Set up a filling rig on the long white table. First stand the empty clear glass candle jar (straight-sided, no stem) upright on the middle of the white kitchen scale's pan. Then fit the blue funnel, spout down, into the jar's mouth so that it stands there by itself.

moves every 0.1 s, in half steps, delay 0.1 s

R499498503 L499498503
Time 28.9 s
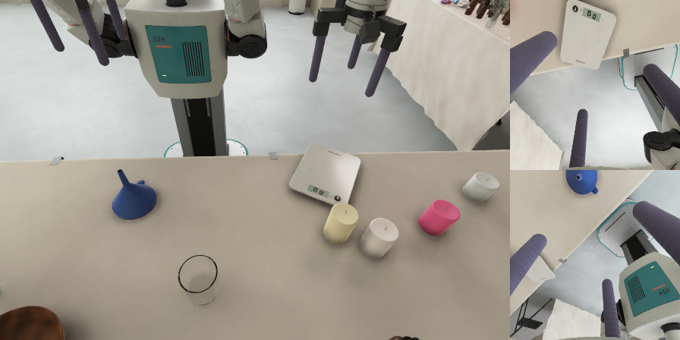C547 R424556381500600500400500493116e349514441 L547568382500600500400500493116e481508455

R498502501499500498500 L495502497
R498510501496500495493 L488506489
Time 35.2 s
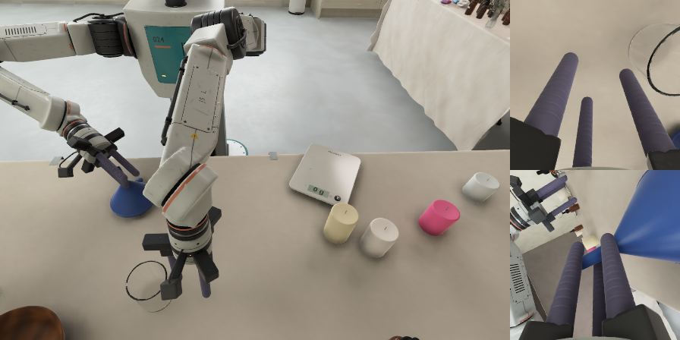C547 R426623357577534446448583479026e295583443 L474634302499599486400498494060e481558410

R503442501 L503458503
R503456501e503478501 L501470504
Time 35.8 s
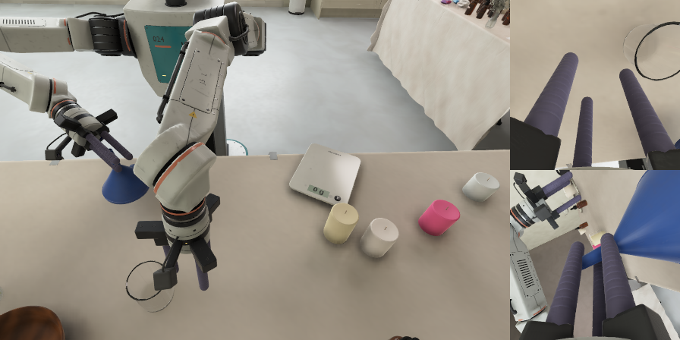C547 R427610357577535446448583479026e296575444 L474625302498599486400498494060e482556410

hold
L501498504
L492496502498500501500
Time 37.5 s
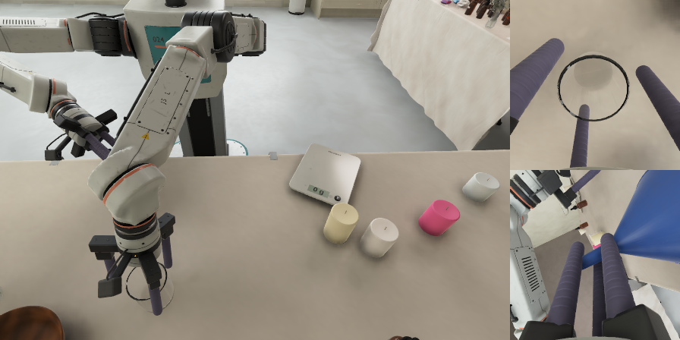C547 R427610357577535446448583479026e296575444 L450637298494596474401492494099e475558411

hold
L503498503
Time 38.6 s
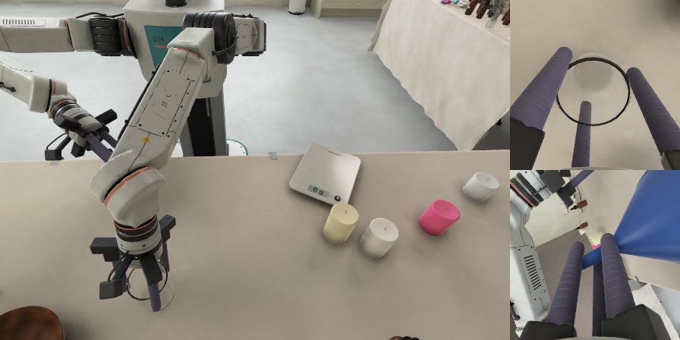C547 R427610357577535446448583479026e296575444 L450638298494596474400492494076e475559410

L503470503
L503458503
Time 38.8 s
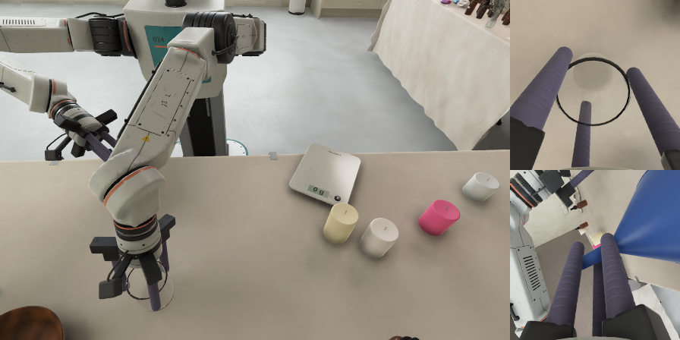C547 R427610357577535446448583479026e296575444 L450637298494596474400492494076e475558410

L501452504
L501456504
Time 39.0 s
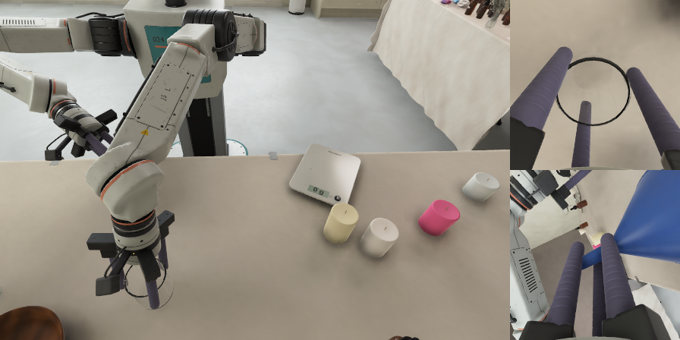C547 R427610357577535446448583479026e296575444 L450633298494596474401492494076e475557411

L501468504
L501480504
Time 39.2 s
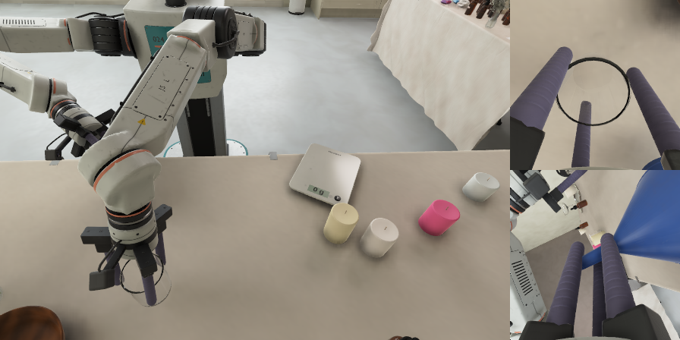C547 R427610357577534446448583479026e296575444 L450629298494596473400492494076e475556411

L501490504
hold
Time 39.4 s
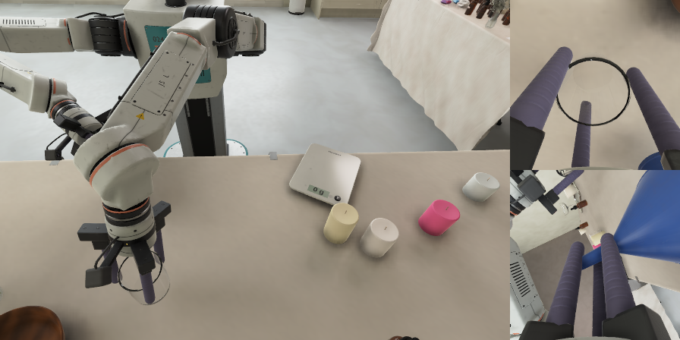C547 R427610357577535446448583479026e296575444 L450627298494596474400492494076e476556411

hold
R503498503503502497500 L512496511
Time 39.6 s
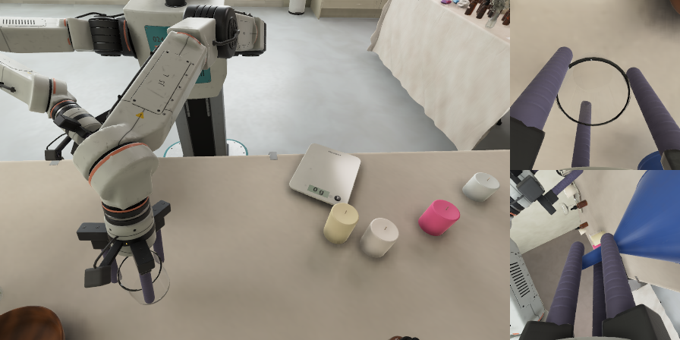C547 R427610357577535446448583479026e296575444 L450626298494596474400492494076e476556411

R503498503510506493500 L521496521
R501498504519508488500 L536492533
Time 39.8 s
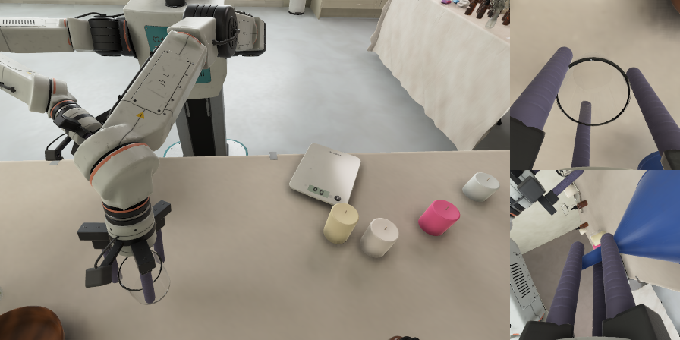C547 R427610357577534446449584480026e296575444 L451627299494596474401492494076e476554412

R501496504524512484500 L545494544
R503498501529514480500 L557494553
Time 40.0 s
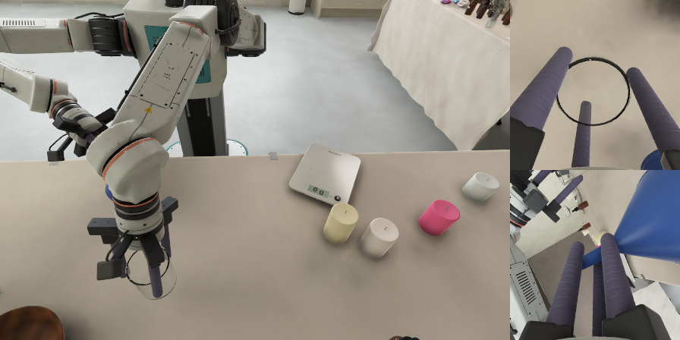C547 R427610357577535446452587488026e296576444 L454626302494596473401492494076e477548415

R503500501535516476500 L565496559
R501498502538516473500 L570494562
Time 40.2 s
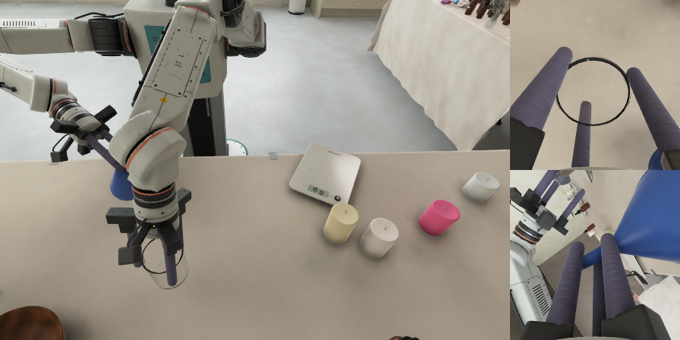C547 R427610357577535446459591500026e295577444 L460626307494596473401492494076e479540419

R501498504540518473500 L576494566
R503498503543520470500 L579494571
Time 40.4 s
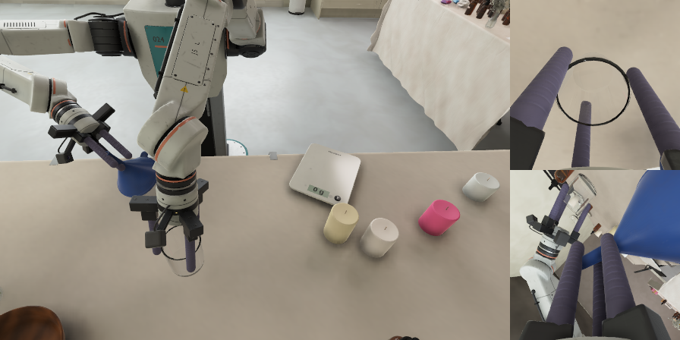C547 R427610357577535446469594516026e295578444 L468626313493596473401491494076e483532424

R503498503543520470500 L582494573
R501498502543520470500 L582494573
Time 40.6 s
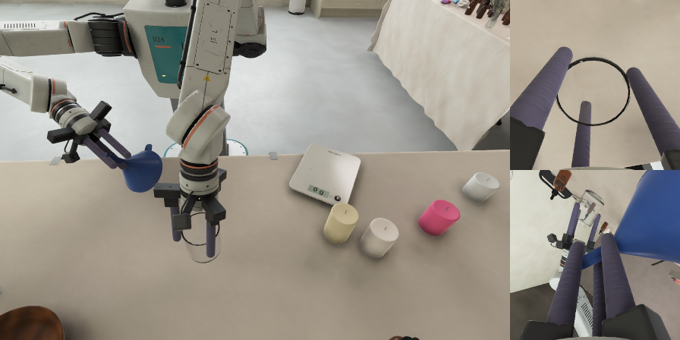C547 R427610357577534446482593533026e295580444 L476625321493596473401492494076e487525429

R501498502545520469500 L582494573
R503496501545520469500 L581494571
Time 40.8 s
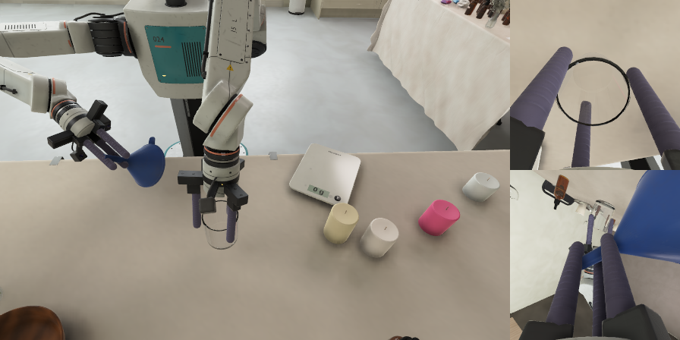C547 R427610357577534446495587549026e295581444 L485625328493596473401492494076e493520434

R503498501545520469500 L581496571
R501500502545520471500 L581496571
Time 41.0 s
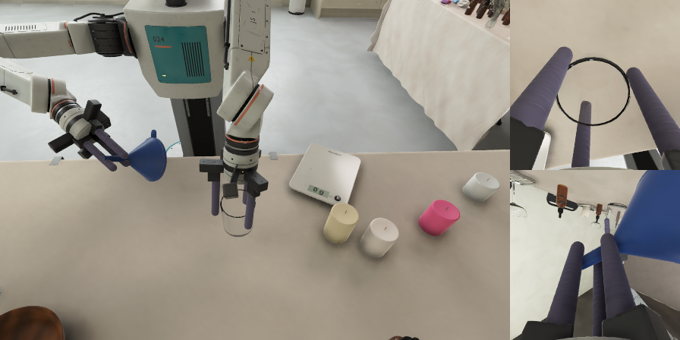C547 R427610357577534446510577563026e295582444 L494625336493596473401492494076e498515440

R501498502545520469500 L582494573
R501498502543520470500 L582494573
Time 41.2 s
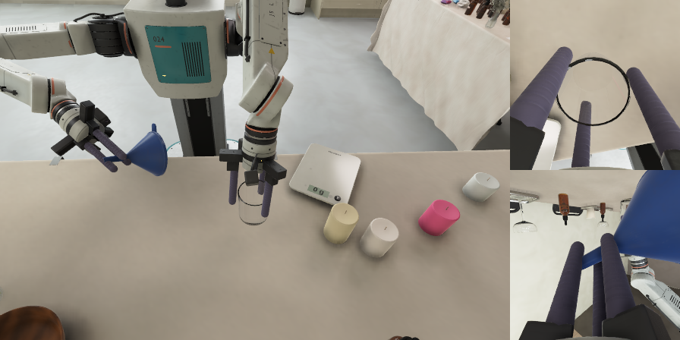C547 R427610357577535446523563574026e295583444 L503625344493596473401491494076e504512445

R501498502543520470500 L582496573
R503498501545520469500 L581496571
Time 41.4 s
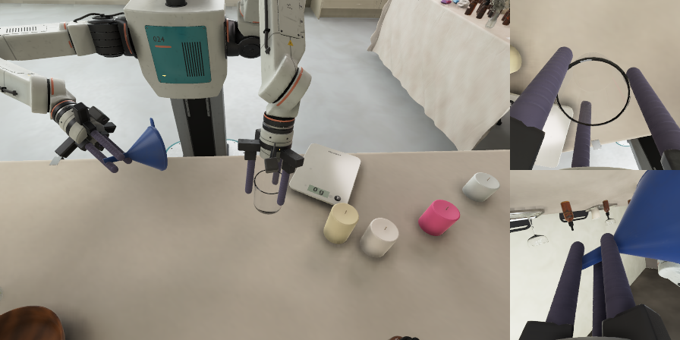C547 R427610357577534446536547581026e295584444 L512624351493596473401491494076e509509451

R503498501545520469500 L581494571
R501498504545520469500e499516498 L581494571
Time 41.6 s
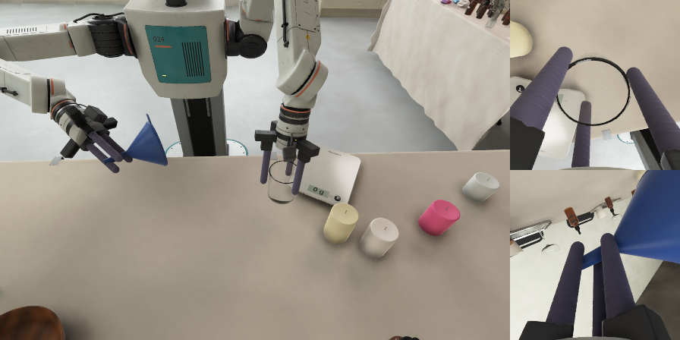C547 R427610357577534446546528584026e295585444 L521624359493596473401491494076e515507457

R501498504545520469500 L579494571
R501496502543520472500 L579494570
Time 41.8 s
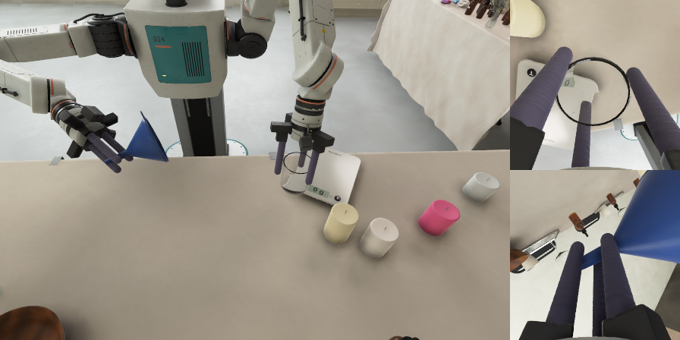C547 R427610357577534446555507583026e295587444 L530624366493596473401491494076e520506464

R500496500540518473500 L575496564499500498500e528494543
R501498502538518473500 L570498562e498490526
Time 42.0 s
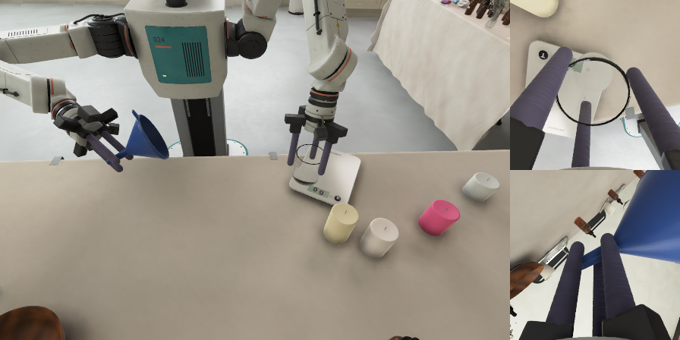C547 R427610357577535446561487578026e295588444 L538623374493596473401491494076e525505470

R499500503540518473500 L565502559e475488506
R499498503543518470500 L562508556e475494495
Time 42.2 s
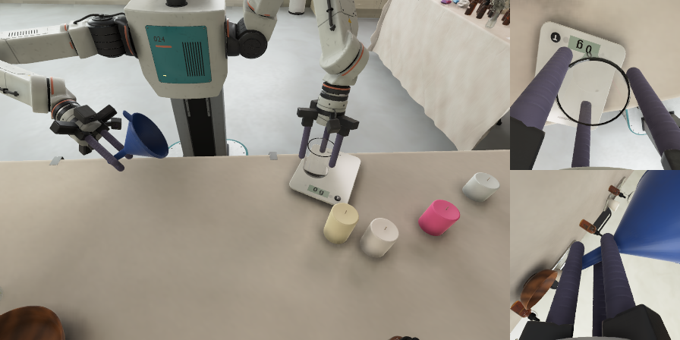C547 R427610357577535446564470571026e295589444 L546624381493596472401491495076e526504474

R500498500545520469500 L550522545e491500486
R501498502543520470500 L535534531e509508482
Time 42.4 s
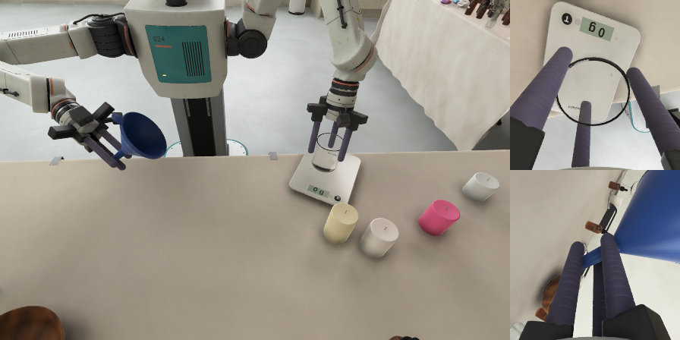C547 R427610357577535446564452560026e295589444 L553625387493596473401492495076e524503475

R501500502540518473500 L521538519e517512482
R501500502536516476500 L509532510e517512482
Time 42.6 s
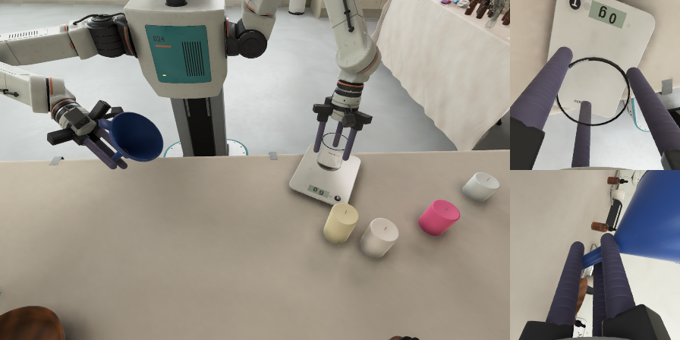C547 R427610357577534446561435546026e295590444 L557629390494596473400492495076e525504473

R501496502527512481500 L502518506e512508486
R499496503515506489500 L499508503e505504490
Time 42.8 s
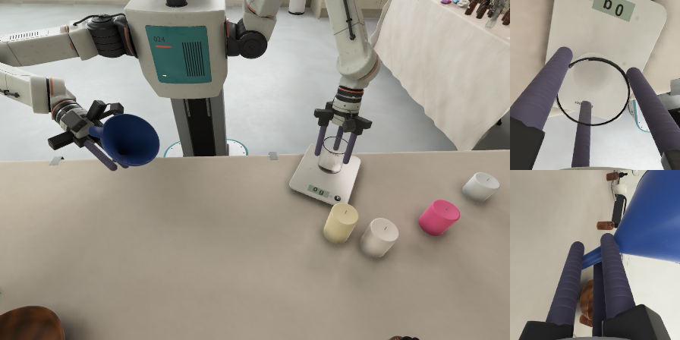C547 R427610357577535446557424532026e295591443 L558633391494596473400492494076e527505472

R499498503506502494500 L499502503e501504491
hold
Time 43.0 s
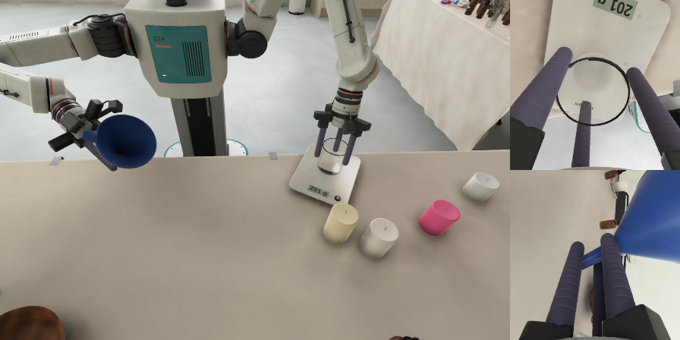C547 R427610357577535446554420525026e295591443 L558634391494596473400492494076e527505471

hold
hold
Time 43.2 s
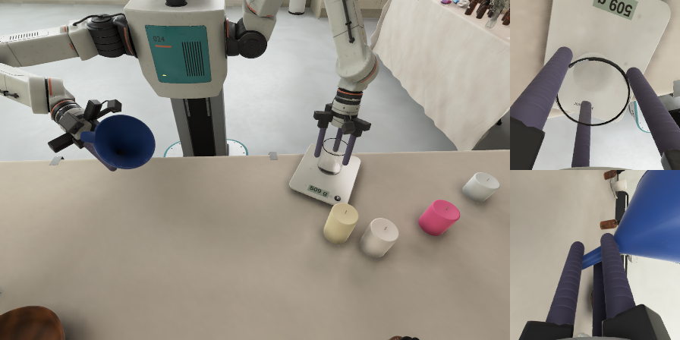C547 R427610357577534446553419524026e295592444 L558634391494596473400492494076e527505471

hold
hold
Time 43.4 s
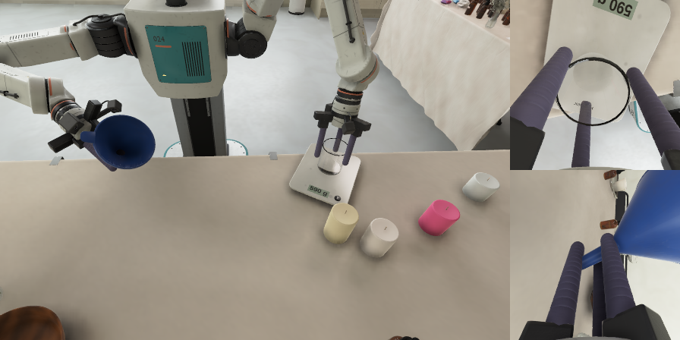C547 R427610357577534446553419524026e295592444 L558634391494596473400492494076e527505471

R499498504
hold
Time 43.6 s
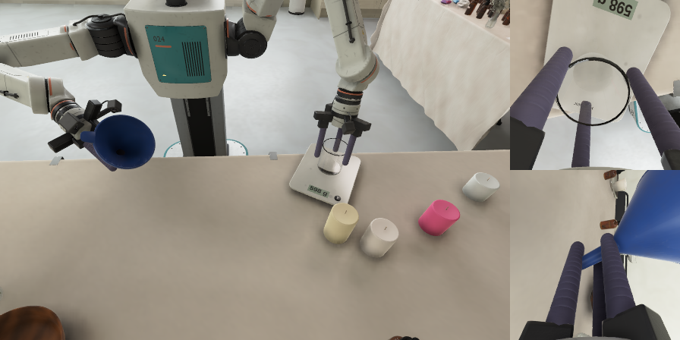C547 R427610357577534446553419524026e295592444 L558634391494596473400492494076e527505471

hold
hold
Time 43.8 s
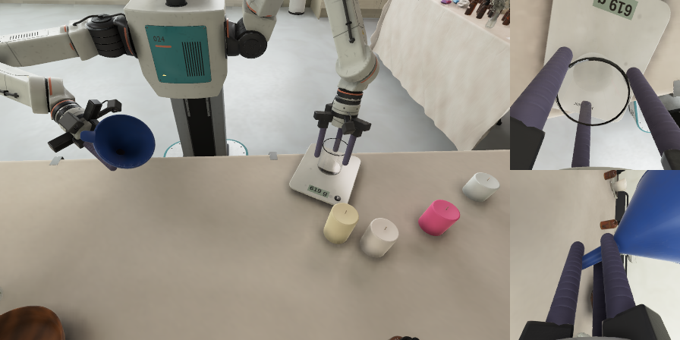C547 R427610357577534446553419524026e294592444 L558634391494596473400492494076e527505471

R510498505 L498504501500500500527
R524498509 L498502501
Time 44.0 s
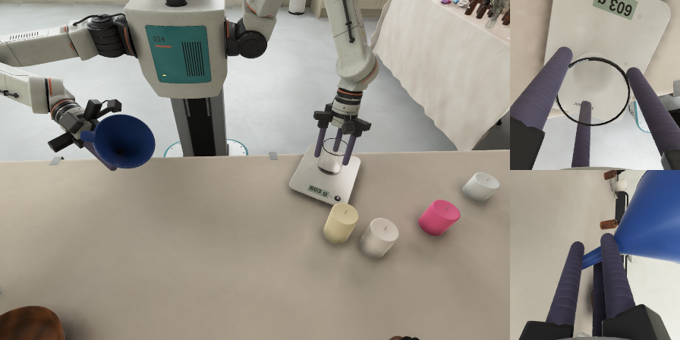C547 R427610357577534446553419524026e294592444 L558634391494596473400492494076e527505471

R547500515499502498500 L499494503
R567500521496502495500 L501478502498500501500
